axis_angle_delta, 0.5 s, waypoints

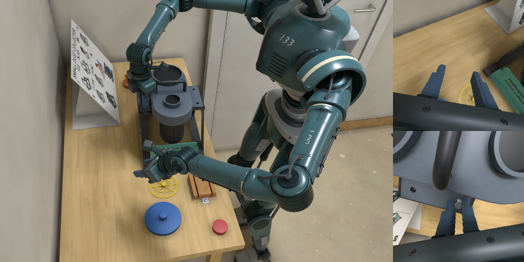R 514 -107 226, -4 -3 -100, -45 89 -1, 12. L 550 153 186, 51 -51 -69, -71 -71 0, 45. Base. Camera 598 860 1084, -20 -67 -72, -97 22 6

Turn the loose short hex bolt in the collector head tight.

right position: 0.0 0.0 -0.1; rotation: -0.04 -0.03 -1.00 22.7; gripper: 0.9
left position: 0.0 0.0 0.1; rotation: 0.19 -0.21 -0.96 0.5
base: 0.0 0.0 0.0
